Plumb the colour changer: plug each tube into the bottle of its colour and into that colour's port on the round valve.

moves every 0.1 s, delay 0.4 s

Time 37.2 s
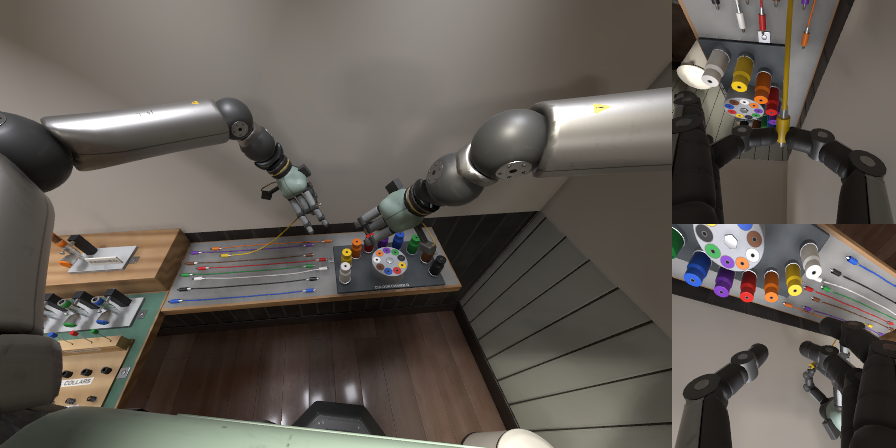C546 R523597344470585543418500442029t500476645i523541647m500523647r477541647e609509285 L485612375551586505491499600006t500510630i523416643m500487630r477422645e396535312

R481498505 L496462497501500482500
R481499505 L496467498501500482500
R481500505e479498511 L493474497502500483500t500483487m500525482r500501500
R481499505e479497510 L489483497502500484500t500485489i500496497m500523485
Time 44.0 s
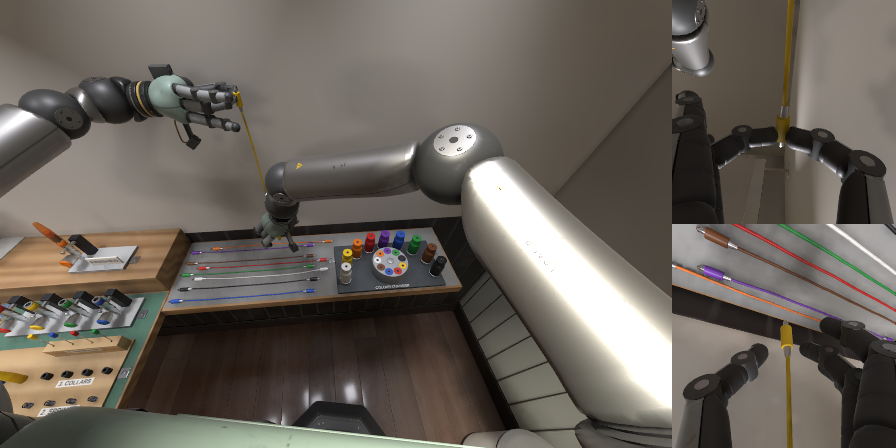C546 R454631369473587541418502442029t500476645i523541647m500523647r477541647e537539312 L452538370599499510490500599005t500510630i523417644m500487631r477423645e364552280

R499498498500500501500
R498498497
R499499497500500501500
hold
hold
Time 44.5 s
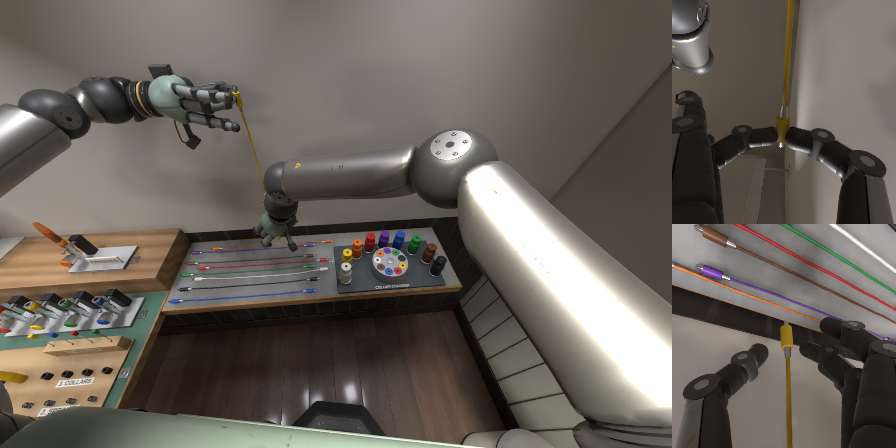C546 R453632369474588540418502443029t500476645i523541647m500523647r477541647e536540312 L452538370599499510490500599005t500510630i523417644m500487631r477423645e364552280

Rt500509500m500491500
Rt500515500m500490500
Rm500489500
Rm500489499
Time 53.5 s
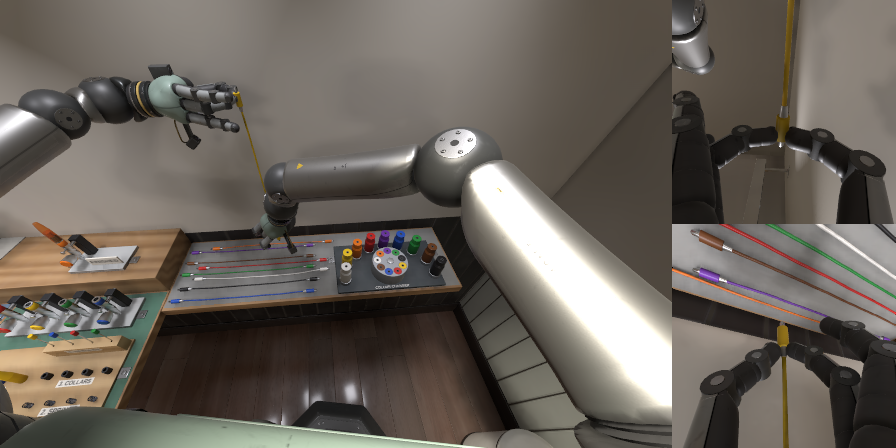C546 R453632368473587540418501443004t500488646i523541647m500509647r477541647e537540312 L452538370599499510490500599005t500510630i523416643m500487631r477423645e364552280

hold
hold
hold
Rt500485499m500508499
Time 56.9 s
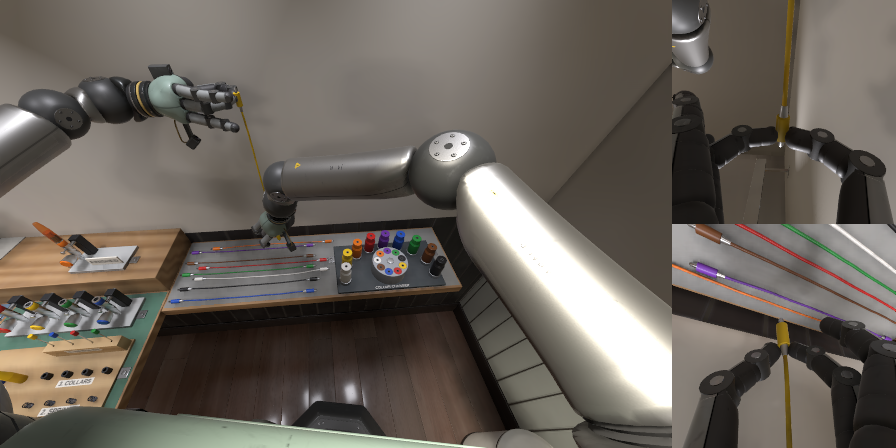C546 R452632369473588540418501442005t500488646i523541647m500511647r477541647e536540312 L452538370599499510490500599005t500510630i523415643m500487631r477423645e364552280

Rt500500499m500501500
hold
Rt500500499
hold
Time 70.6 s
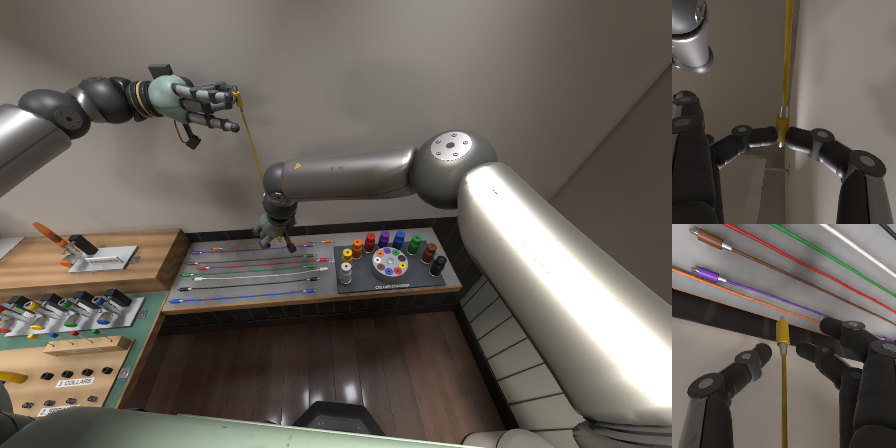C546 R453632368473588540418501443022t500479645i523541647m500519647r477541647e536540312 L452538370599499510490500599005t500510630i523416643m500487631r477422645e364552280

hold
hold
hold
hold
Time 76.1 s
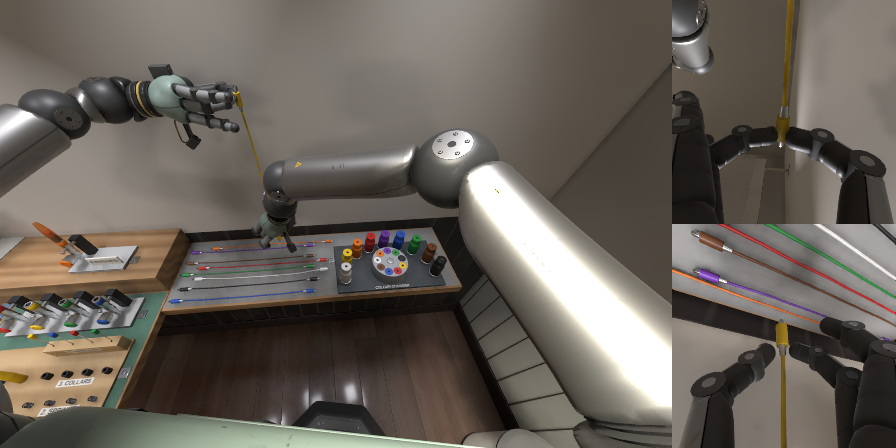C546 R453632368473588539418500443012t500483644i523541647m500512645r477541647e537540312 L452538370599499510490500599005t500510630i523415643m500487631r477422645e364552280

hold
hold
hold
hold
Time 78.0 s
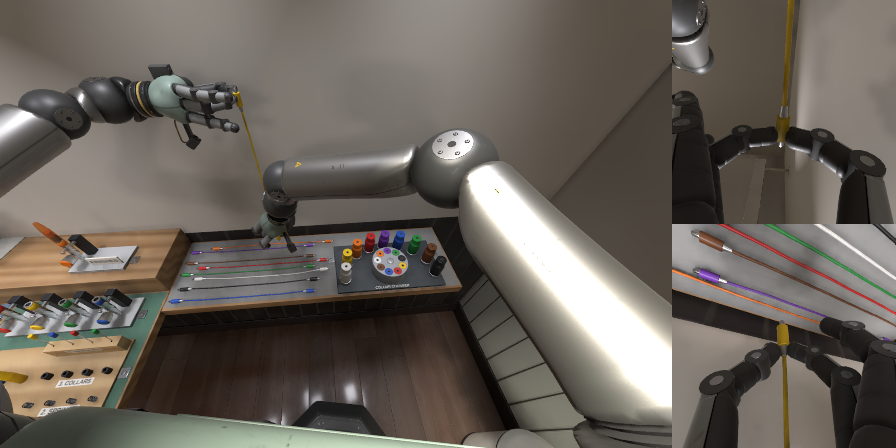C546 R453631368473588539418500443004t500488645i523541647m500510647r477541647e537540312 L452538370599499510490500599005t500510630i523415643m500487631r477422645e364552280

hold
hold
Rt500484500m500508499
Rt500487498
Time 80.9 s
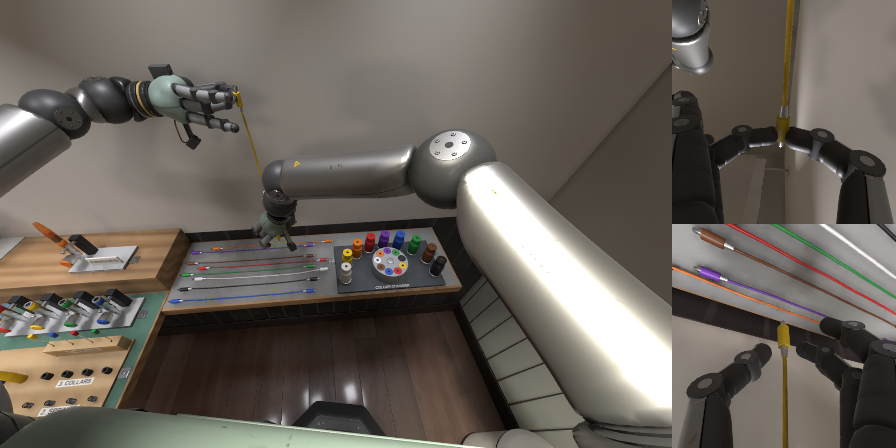C546 R453632369474588539418501442023t500479645i523541647m500519646r477541647e536540312 L452538370599499510490500599005t500510630i523415642m500487631r477422645e364552280

Rt500505500m500492499
Rt500507499m500489497
Rt500509498m500487496
Rt500511496m500485493
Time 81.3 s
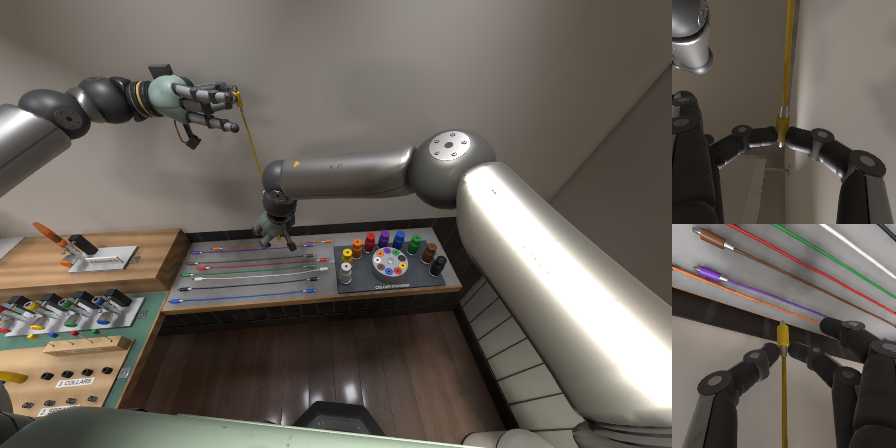C546 R453632369474588539419501442006t500487645i523541647m500511646r477541647e536540312 L452538370599499510490500599005t500510630i523415642m500487631r477422645e364552280

Rt500512495m500484492
Rt500513494
hold
hold
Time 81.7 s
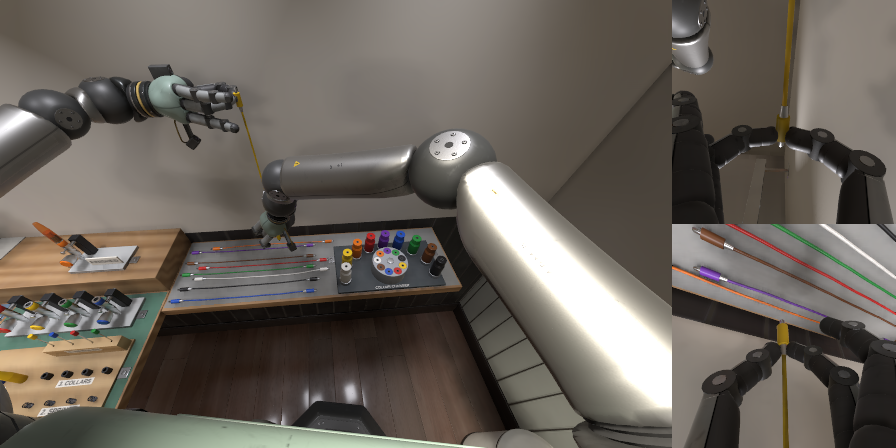C546 R453632369474588539419501442002t500489646i523541647m500509647r477541647e536540312 L452538370599499510490500599005t500510630i523415642m500487631r477422645e364552280

Rt500484499m500508499
Rt500487498
Rt500489497m500508499
Rt500490499m500510500
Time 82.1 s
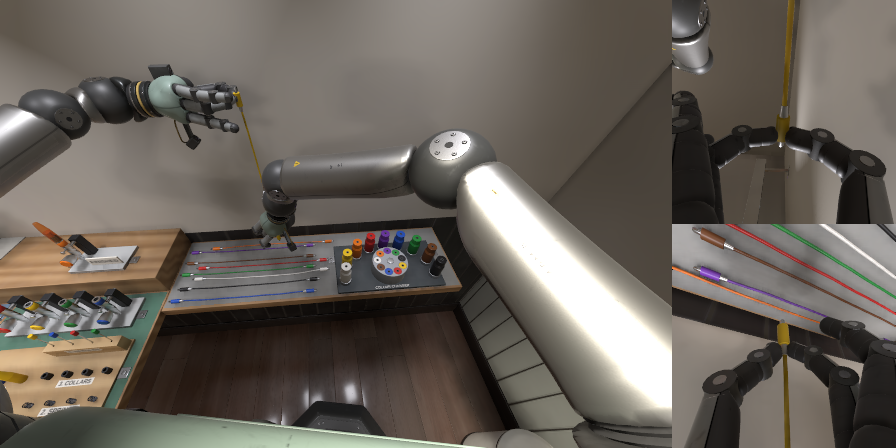C546 R453632369474588539419501442001t500490646i523541647m500509647r477541647e536540312 L452538370599499510490500599005t500510630i523414642m500487631r477422645e364552280

Rt500497501m500505501
Rt500500502m500502501
hold
Rt500503500
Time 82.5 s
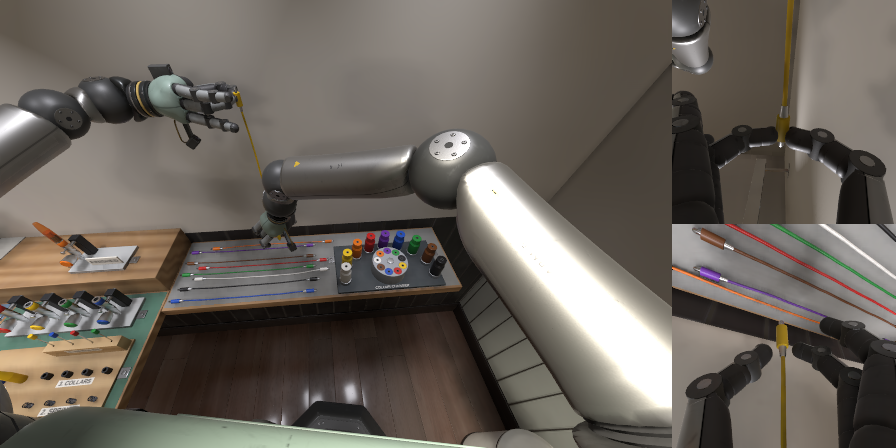C546 R453632369474588539419501442020t500479643i523541647m500516646r477541647e536540312 L452537370599499510490500599005t500510630i523414642m500487631r477422645e364552280

Rt500502500
hold
hold
hold
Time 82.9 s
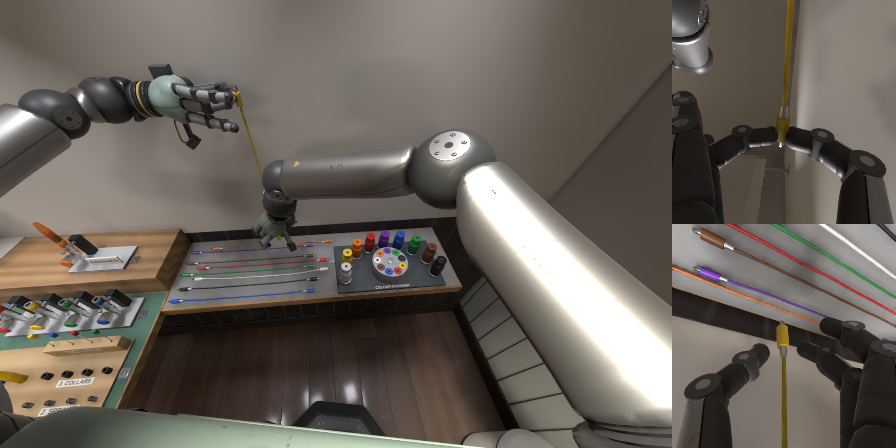C546 R453632369474588539419501442025t500477645i523541647m500520647r477541647e536540312 L452538370599499510490500599005t500510630i523414642m500487631r477422645e364552280

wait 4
R501499498501501500500
R502499498
hold
R502498499500500501500
hold
hold
hold
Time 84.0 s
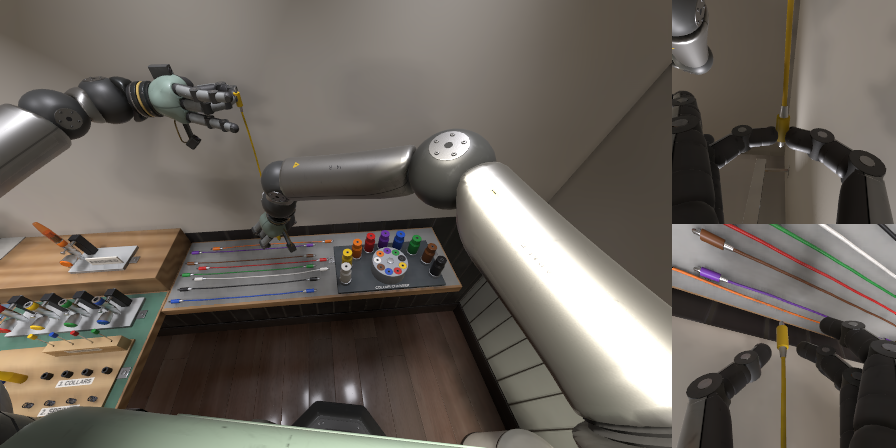C546 R453632368474588539418502443023t500479645i523541647m500520647r477541647e536540312 L452538370599499510490500599005t500510630i523414642m500487631r477422645e364552280

hold
hold
R501499498
hold
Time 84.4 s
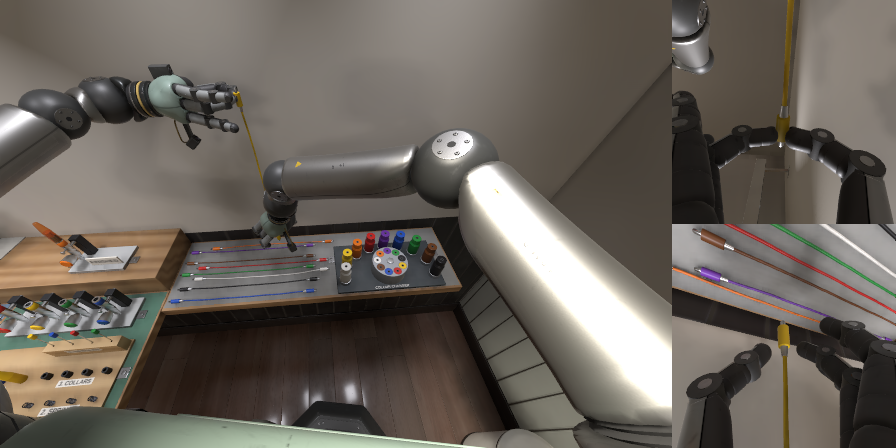C546 R453631368474588539418501443023t500479645i523541647m500520647r477541647e537540312 L452538370599499510490500599005t500510630i523414642m500487631r477422645e364552280

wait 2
Rt500512500m500490500
hold
Rt500510500m500489499
Rm500493499
Rt500504500m500492498
Rt500506499m500488496
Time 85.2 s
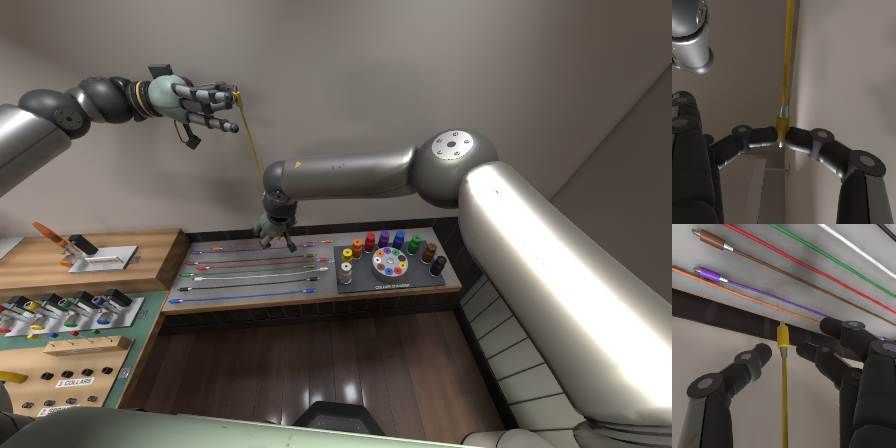C546 R453632368474588539418501443020t500480645i523541647m500518647r477541647e537540312 L452538370599499510490500599005t500510630i523414642m500487631r477422645e364552280

Rt500508498m500485494
Rt500509497m500484493
Rt500511495m500484492
Rt500512494
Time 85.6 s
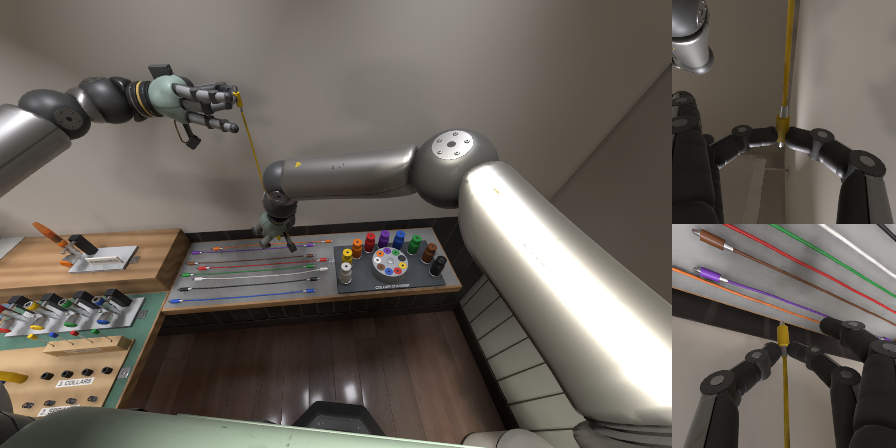C546 R453631368474588539418501443004t500488646i523541647m500510647r477541647e537540312 L452538370599499510490500599005t500510630i523414642m500487631r477422645e364552280

hold
hold
Rt500484499m500508499
Rt500487498
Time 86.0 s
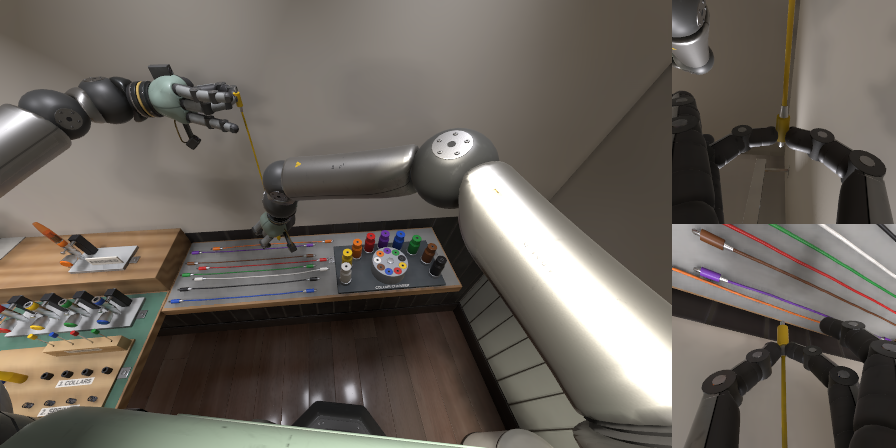C546 R453631368474588539418501443002t500489646i523541647m500508647r477541647e537540312 L452538370599499510490500599005t500510630i523414642m500487631r477422645e364552280

Rt500488497m500508499
Rt500490500m500510501
Rt500497501m500506501
Rt500501502m500503501
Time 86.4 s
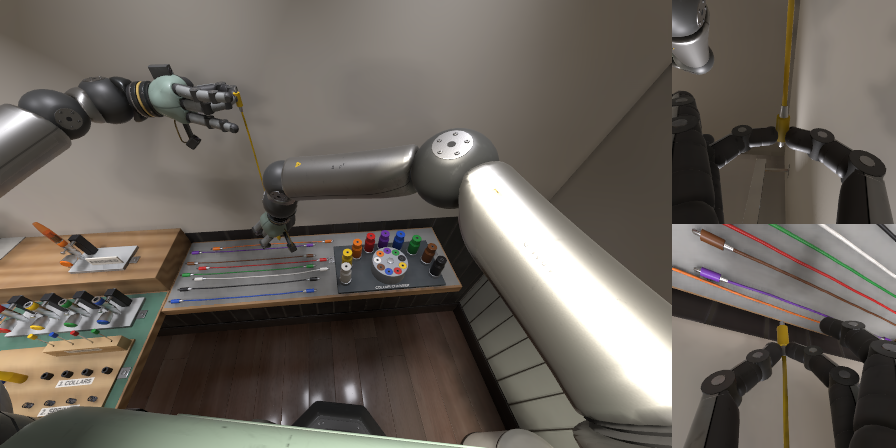C546 R453631368474588539418501443003t500488645i523541647m500509646r477541647e537540312 L452538370599499510490500599005t500510630i523414642m500487631r477422645e364552280

Rt500504501
hold
hold
hold
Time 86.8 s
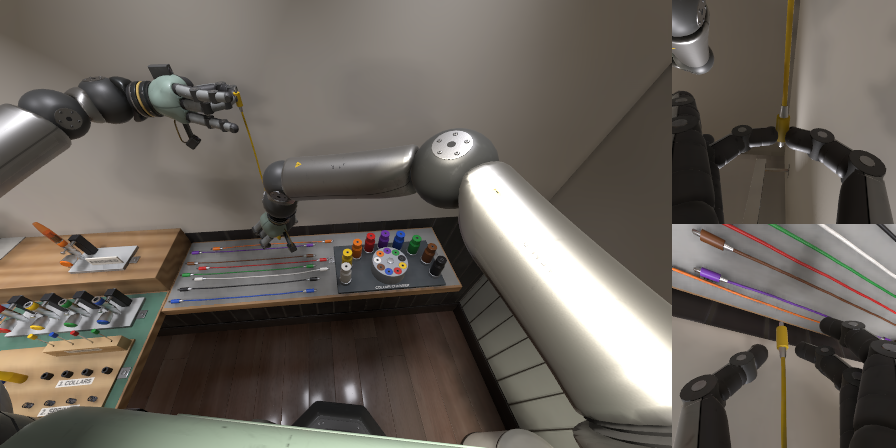C546 R453632368474588539418501443027t500475644i523541647m500519646r477541647e537540312 L452538370599499510490500599005t500510630i523414642m500487631r477422645e364552280

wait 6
R500500500501500500500
hold
R501499500501500500500
hold
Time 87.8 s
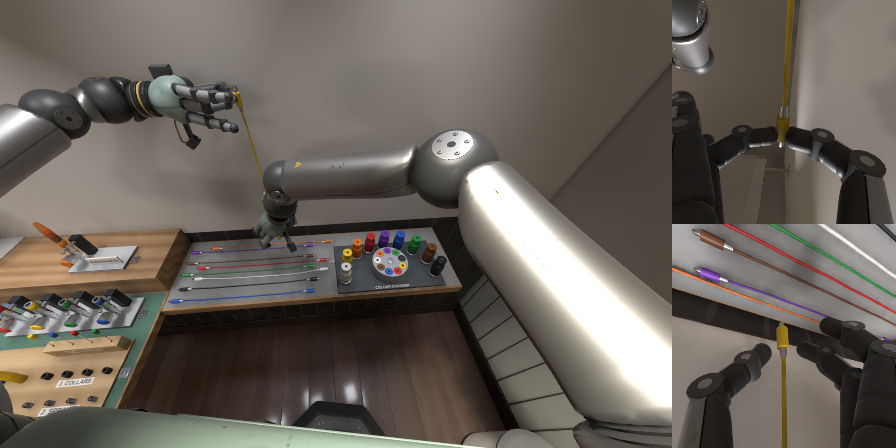C546 R453631368474588539418501443023t500479645i523541647m500520646r477541647e537540312 L452538370599499510490500599005t500510630i523414642m500487631r477422645e364552280

R501499499
hold
R501499498t500509500m500491500
Rt500512500m500490500
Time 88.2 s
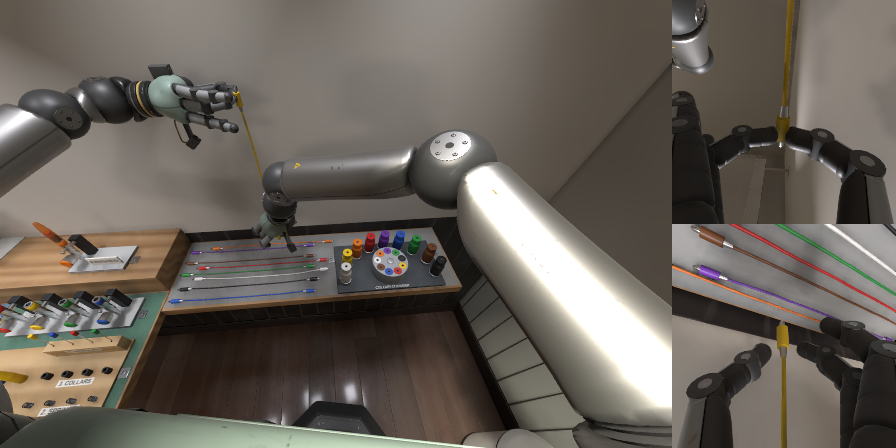C546 R453632369474588540418502443023t500479645i523541647m500520646r477541647e536540312 L452538370599499510490500599005t500510630i523414642m500487631r477422645e364552280

Rm500490499
Rt500506500m500492499
Rt500505500m500491498
Rt500506499m500488497
Rt500508498m500487496
Rt500510496m500485494
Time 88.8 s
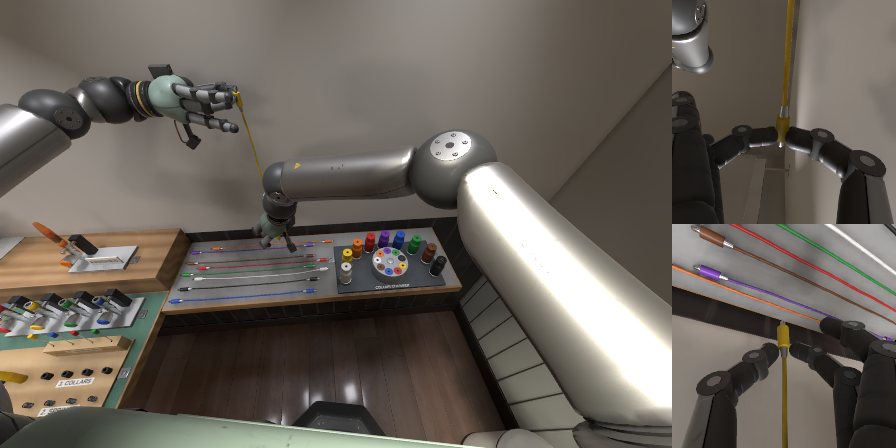C546 R453632369474588540418502443007t500487645i523541647m500512647r477541647e536540312 L452538370599499510490500599005t500510630i523413642m500487631r477422645e364552280

Rt500512495m500484492
Rt500513493
hold
hold
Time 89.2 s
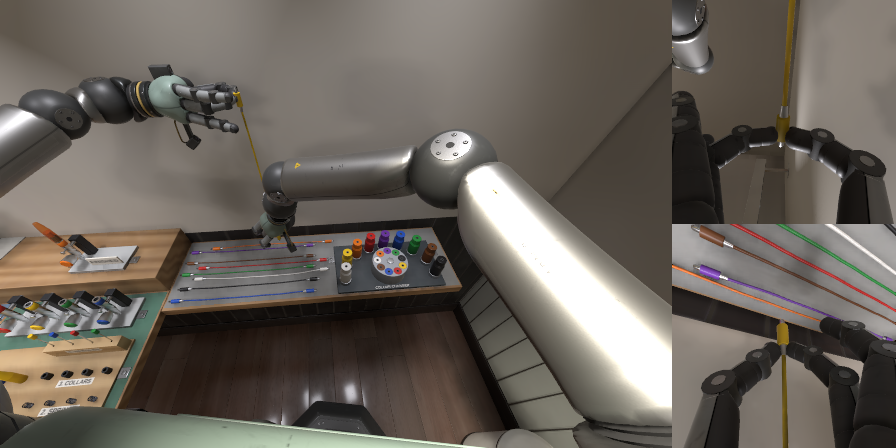C546 R453632369474588540418502443003t500488646i523541647m500509647r477541647e536540312 L452538370599499510490500599005t500510630i523413642m500487631r477422645e364552280

hold
hold
hold
hold
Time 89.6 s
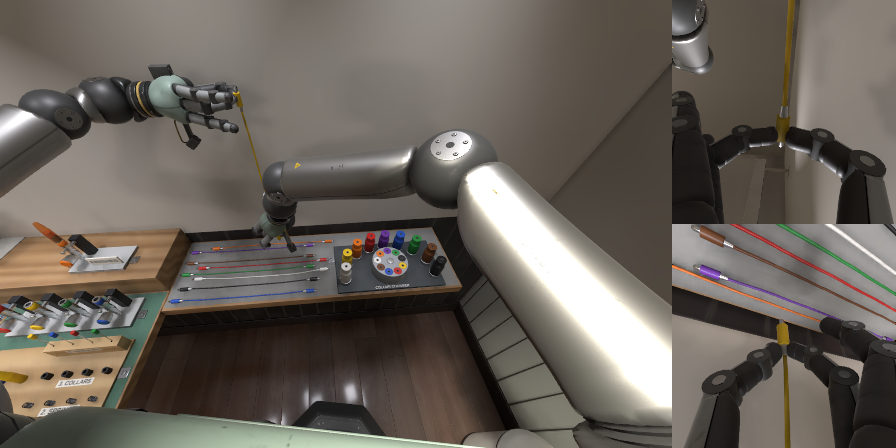C546 R453632369474588540418502443001t500490645i523541647m500509647r477541647e536540312 L452538370599499510490500599005t500510630i523413642m500487631r477422645e364552280

Rt500485500m500509500
Rt500488497m500508499
Rt500490496m500508499
Rt500490499m500508500
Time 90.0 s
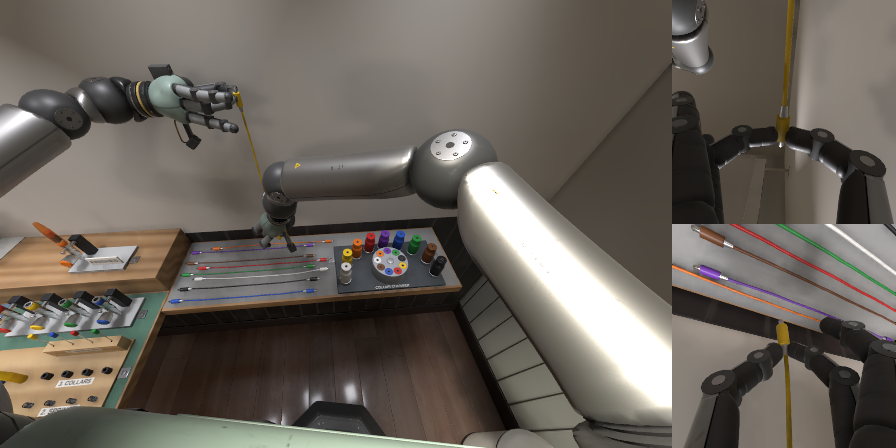C546 R453632369474588540418502443001t500491645i523541647m500510647r477541647e536540312 L452538370599499510490500599005t500510630i523413642m500487631r477422645e364552280

Rt500496502m500504501
Rt500499503
Rt500502502
hold
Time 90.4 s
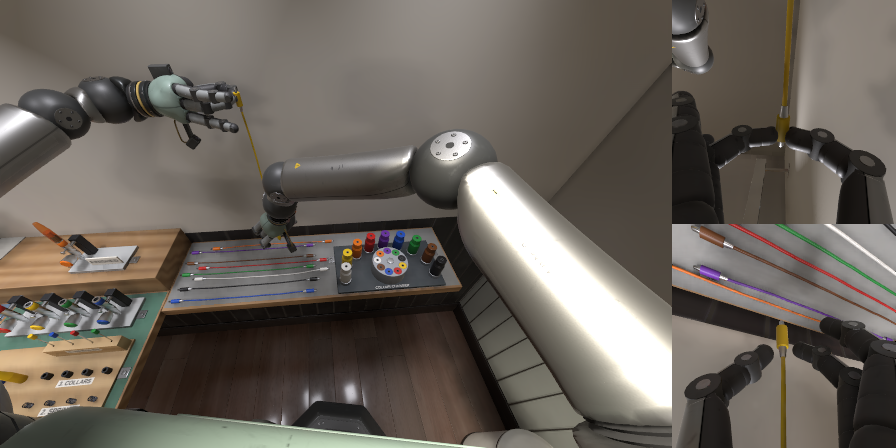C546 R453632369474588540418502443019t500480642i523541647m500517646r477541647e536540312 L452537370599499510490500599005t500510630i523413642m500487631r477422645e364552280

hold
hold
hold
hold
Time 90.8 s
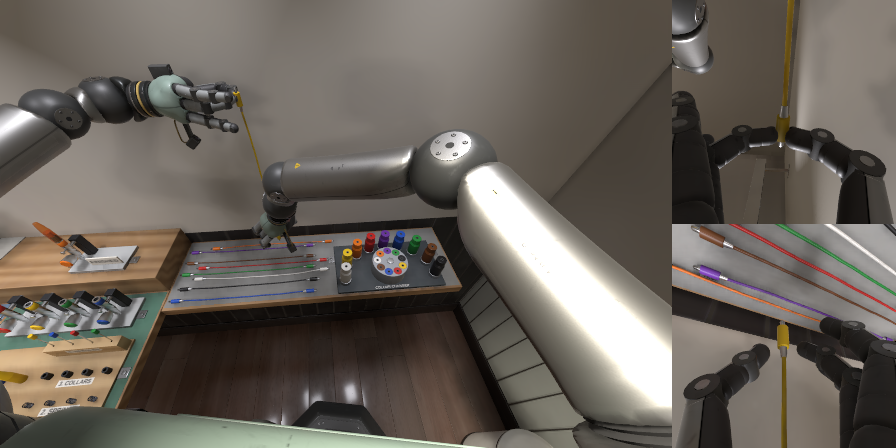C546 R453632369474588540418502443025t500478644i523541647m500520647r477541647e536540312 L452538370599499510490500599005t500510630i523413642m500487631r477422645e364552280

hold
hold
hold
R501498498501500501500
R502498498
R502498498500500501500
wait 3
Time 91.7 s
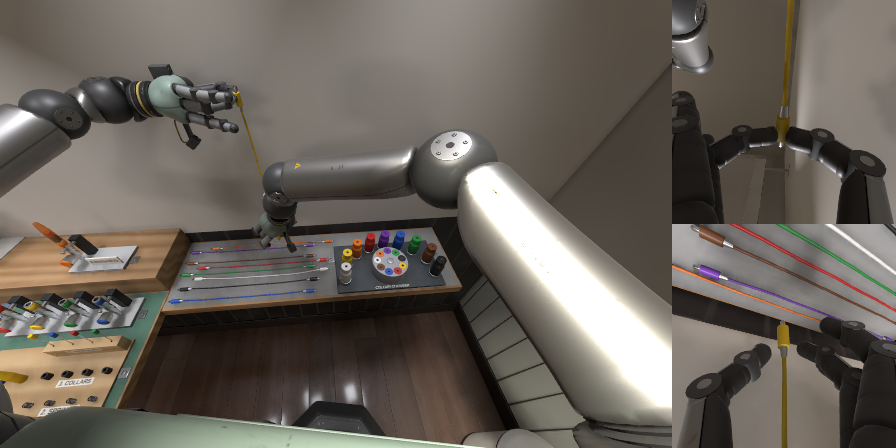C546 R453632369473587541418502443024t500479645i523541647m500520647r477541647e537540312 L452538370599499510490500599005t500510630i523413642m500487631r477422645e364552280

Rt500512500m500489499
hold
Rt500510500m500489498
Rm500493499
Rt500504500m500493499
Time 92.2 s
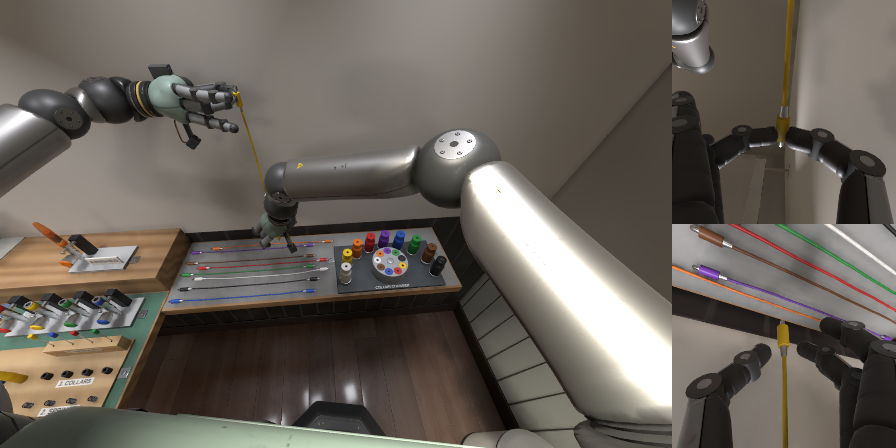C546 R453631369473587541418501443023t500479645i523541647m500520647r477541647e537540312 L452538370599499510490500599005t500510630i523413642m500487631r477422645e364552280

Rt500506500m500490498
Rt500507499m500487496
Rt500509498m500485494
Rt500510496m500484492
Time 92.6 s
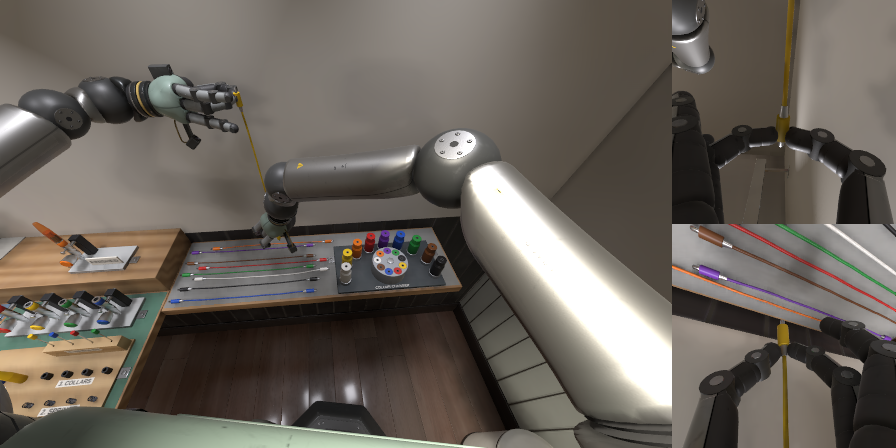C546 R453631369473587541418501443004t500488645i523541647m500510647r477541647e537540312 L452538370599499510490500599005t500510630i523413642m500487631r477422645e364552280

Rt500512494
hold
hold
R509491497500499500500 L504498496492500502500
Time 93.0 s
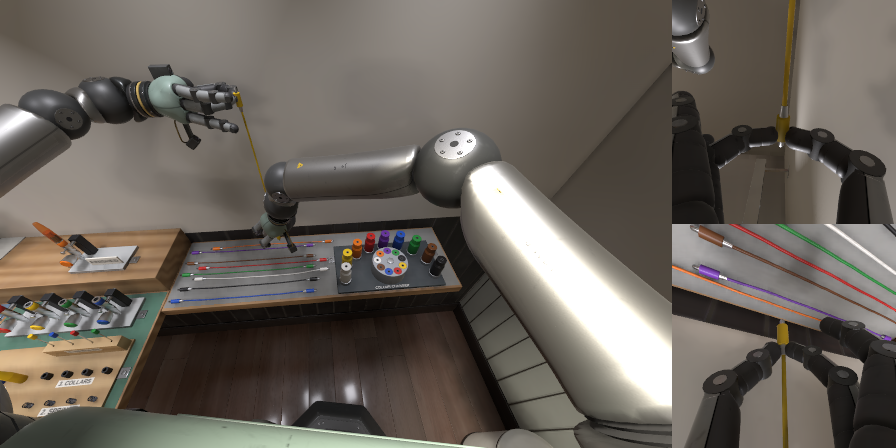C546 R453631369473587541418501443002t500489647i523541647m500508647r477541647e537540312 L452538370599499510490500599005t500510630i523413642m500487631r477422645e364552280

R518481495500498500500 L507498494483499505500
R527470494500497501500 L510498493476498506500
R533464492500496501500e536473499 L512498492473497506500e502489503
R537462492500495500500 L512498491469496507500t500490493m500516490e503486504
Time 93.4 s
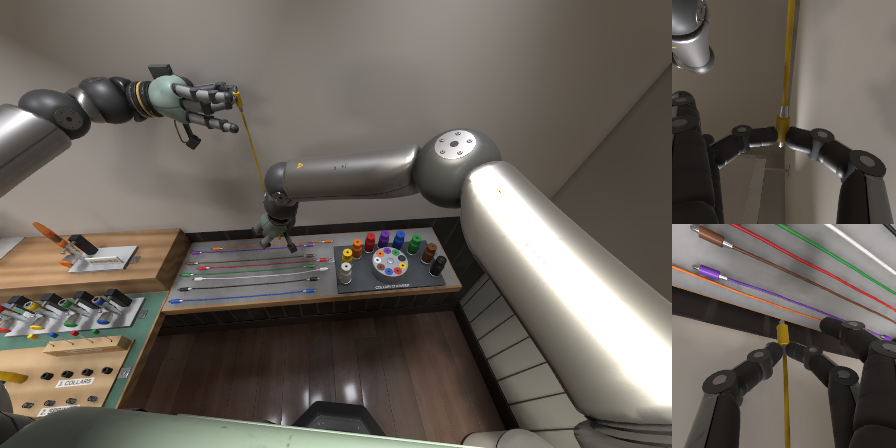C546 R453631368473587541418501442001t500490646i523541647m500509647r477541647e538540312 L452538370599500510490501599005t500510630i523413642m500487631r477422645e364552280

R537462491500495500500 L511498490466494508500t500489492m500519488
R539465491500495500500 L512498490464492509500t500487490m500521485
R543469491500494500500 L514499490461489509500t500485489m500523483
R546474491499493501500 L515504489460487509500t500484488m500526481
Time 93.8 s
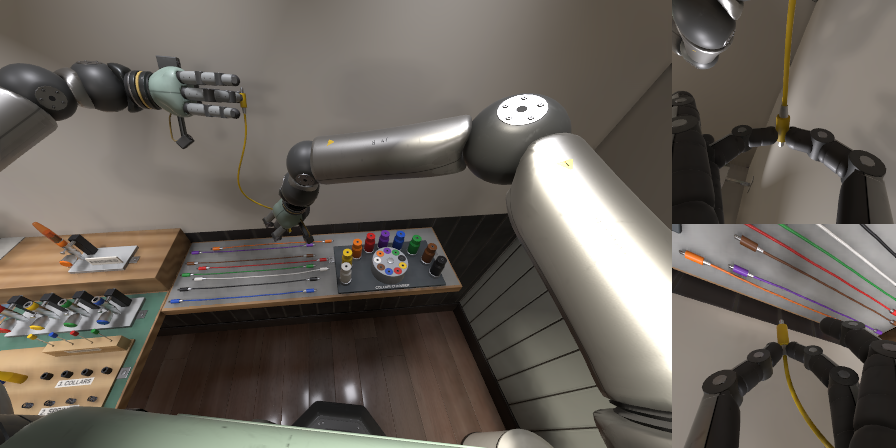C546 R465618366470587540421501438001t500490645i523541647m500509647r477541647e551531313 L455537368599512511485537592005t500510630i523413642m500487631r477422645e364548280

R549480490499493501500e549490484 L516512488459485509500t500482486m500528478
R552487490500492500500e549493481 L516519488459482509500
R552493489500492500500e549499479 L516526488459479509500
R552497489499492500500e547503478 L516531488460477508500
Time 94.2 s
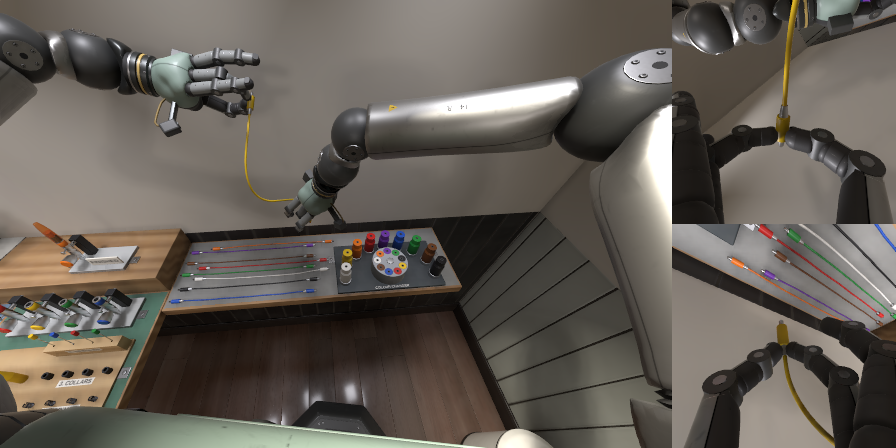C546 R482604363466587537427501432001t500490645i523541647m500509647r477541647e571521309 L460538364594530512468577555005t500510630i523413642m500487631r477422645e366543283

R553498489499492500500e546506476 L517535488461476507500
R553499490500491501500e544507473 L517539488463474505500
R552500490500492501500 L517542488466474504500
R553499489500492500500 L517545488467473504500e505509509
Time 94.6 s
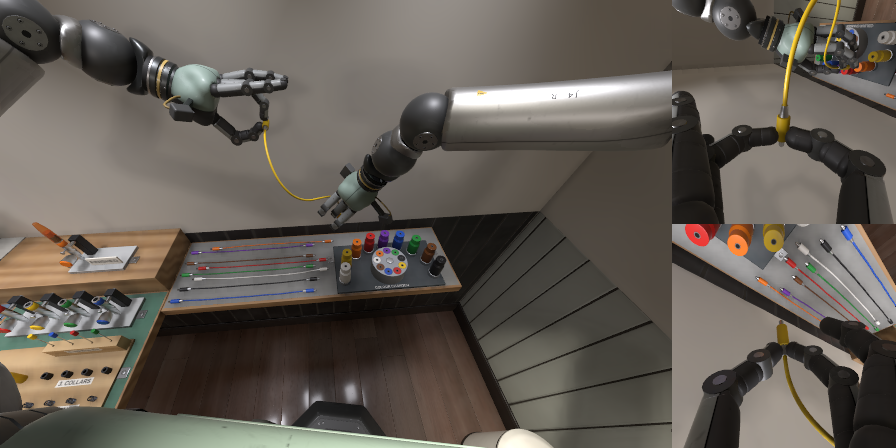C546 R501599359462586534434500425001t500490645i523541647m500509647r477541647e593517301 L465546360587548512452588499005t500510630i523413642m500487631r477422645e369541287

R552500489500492500500 L516545488470473504500e505509509
R551502490500492500500 L515545489473474504500e506510510
R548508491500492500500 L515545489476475503500
R536522493500494500500 L514545490479477500500
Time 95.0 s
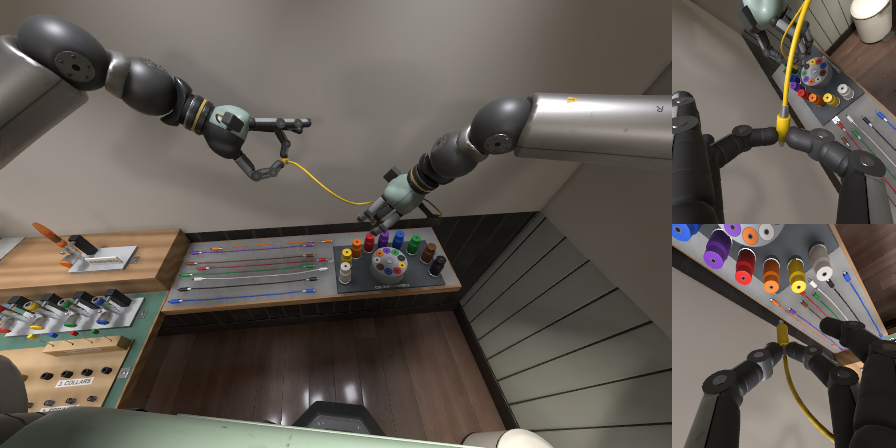C546 R527599354457586528445500416001t500490645i523541647m500509647r477541647e613520288 L473566355576563512461561431005t500511630i523413642m500488631r477422645e371543290

R523536495499496500500 L512544490482480497500
R510543497e502516506 L511542491485484495500
R502544498e499516510 L510540491489487494500
R499539499e498515510 L508535492495493493500t500484487i500499499m500523484r500501501
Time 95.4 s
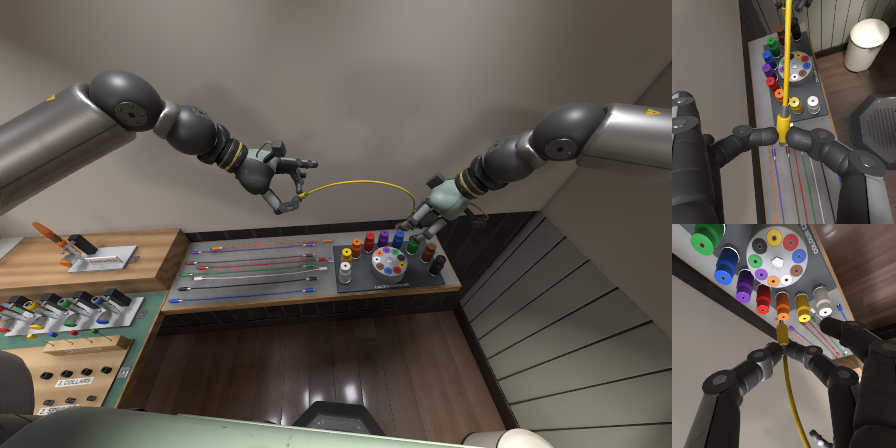C546 R546600351454586523455500411001t500490645i523541647m500509647r477541647e626525275 L479583351569572513487530405005t500511630i523413642m500488631r477422645e373547294

R499533498e498515509 L508532492499498493500t500487490i500501500m500518488r500504502
R499524498e497512508 L507527493501500493500t500490493i500499500m500513492
R500519499e500512505 L506521494502500493500i500497498r500501500
R500511499 L503511496i500495497r500499499
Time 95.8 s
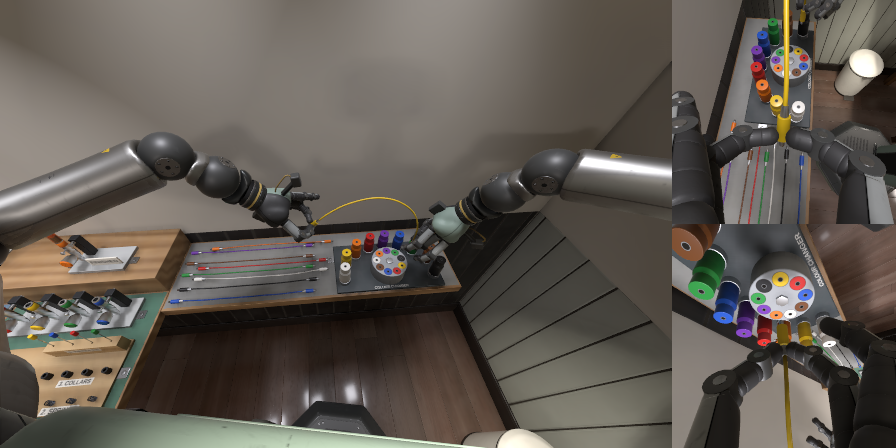C546 R552621350453586520458499409001t500490645i523541647m500509647r477541647e628533275 L485605347570570514515505401005t500511630i523413642m500488631r477423645e373557293

L500503498
Li500500499r500498499
Li500499499
Li500500499
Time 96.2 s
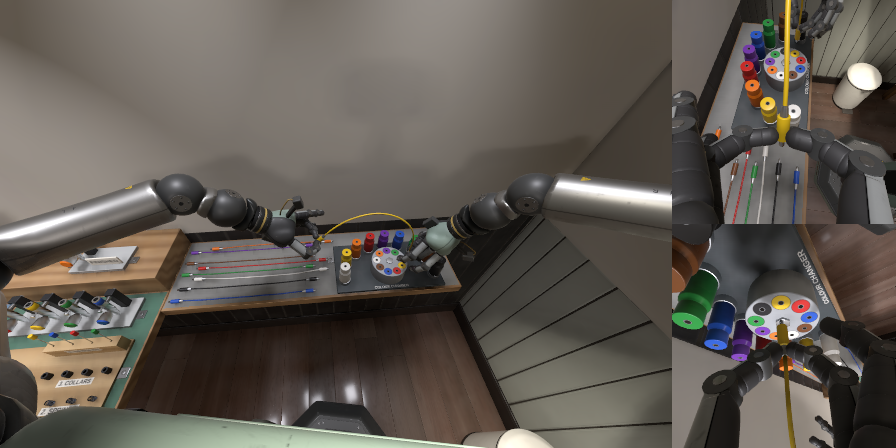C546 R552631350454586521458499409001t500490645i523541647m500509647r477541647e628538278 L488616344576563515516505401005t500511630i523414642m500488631r477425646e371565290

Li500504502r500499500
R500499500 L500499499500500499500
R499499500 L499499499i500506503
hold
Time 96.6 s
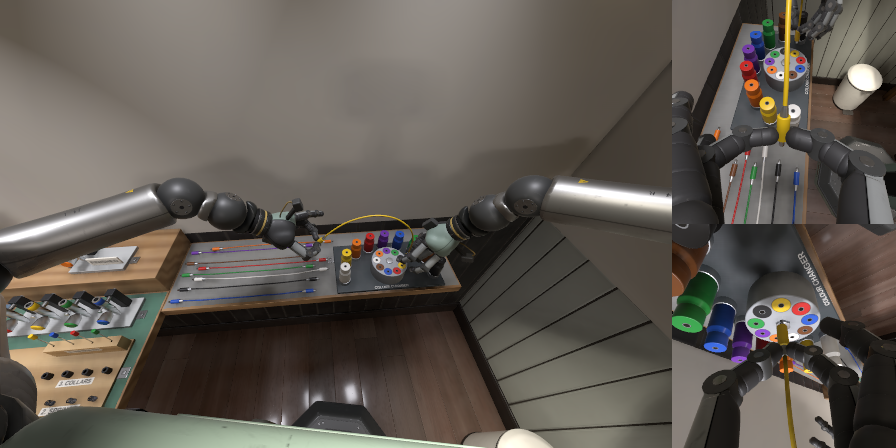C546 R552632350454586521458499409001t500490645i523541647m500509647r477541647e628539278 L488616344577562516516505401005t500511630i523413641m500488631r477424645e370565289

L500499499t500490492i500504502
Li500504502
hold
R499502499500500501500 L500499499
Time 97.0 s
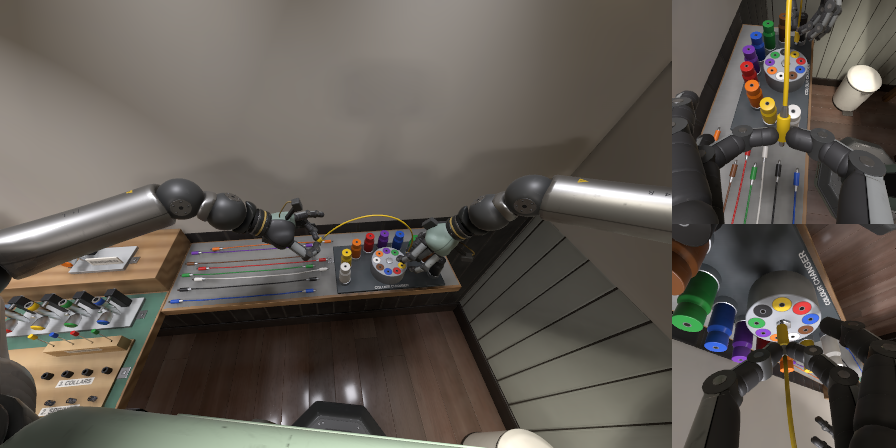C546 R552632350454586521458499409001t500490645i523541647m500509647r477541647e628539279 L487616345577562516516505401005t500511630i523418643m500488631r477423645e370565289

R498507500498500502500
R498510500
R499509500
R500508500500500500500
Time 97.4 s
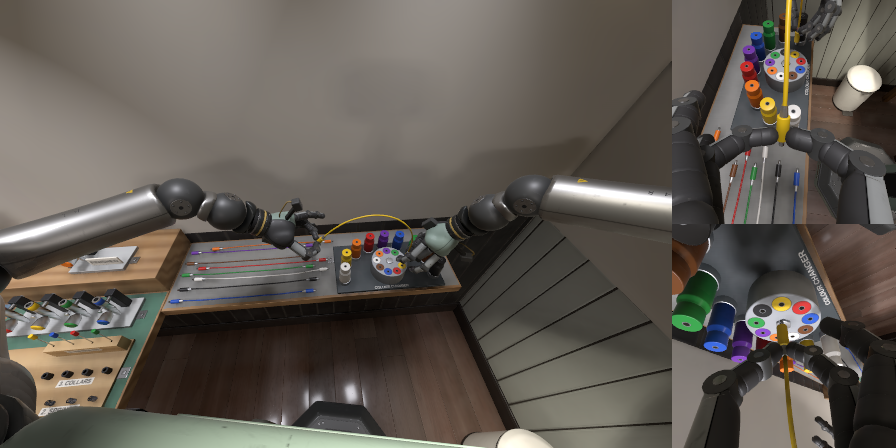C546 R552632350453586521458499409001t500490645i523541647m500509647r477541647e628539279 L487616345577562516516505401005t500511630i523422645m500488631r477423645e370565289

R500508499
R500507498
R500505499
R500503499
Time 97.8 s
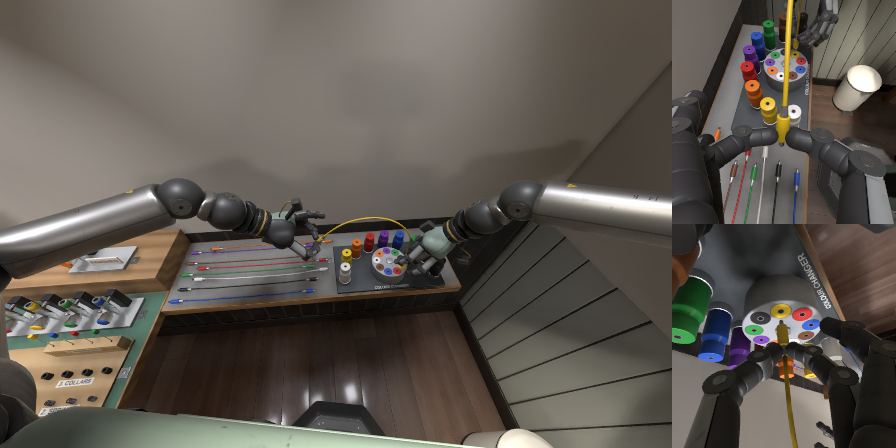C546 R551636350452586519458496409001t500490645i523541647m500509647r477541647e627541280 L487616345577562515516505401005t500511630i523422645m500487631r477423645e370565289

R500502499
R500503499
R500504499
R500504499t500500499m500495497
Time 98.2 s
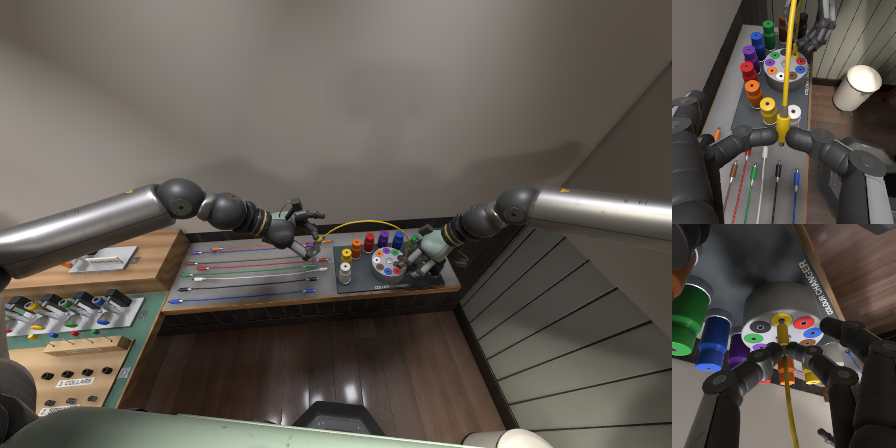C546 R551639350452586519458496409001t500490645i523541647m500509647r477541647e627543281 L487616345577562516516505401005t500511630i523422645m500487631r477423645e370565289

Rm500492495
Rm500490495
Rt500503499m500488494
Rt500505499m500487495
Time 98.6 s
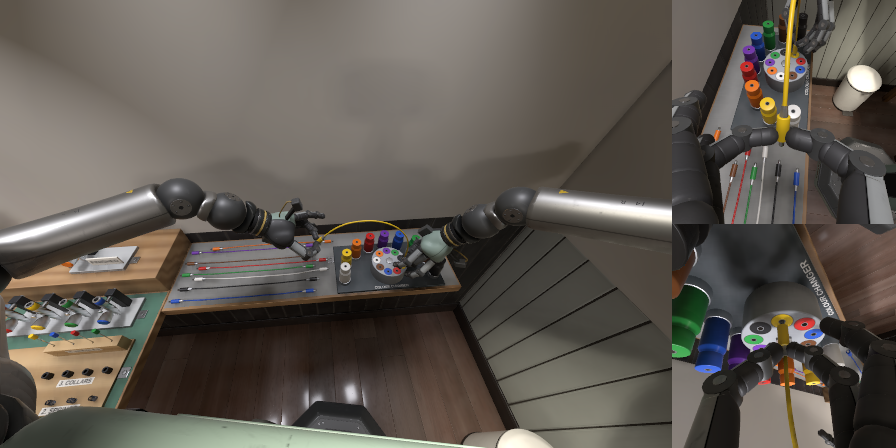C546 R551640351452586519458497409001t500490645i523541647m500509647r477541647e627543282 L487616345577562516516505401005t500511630i523422645m500487631r477423645e370565289

Rt500508498m500487495
hold
hold
hold
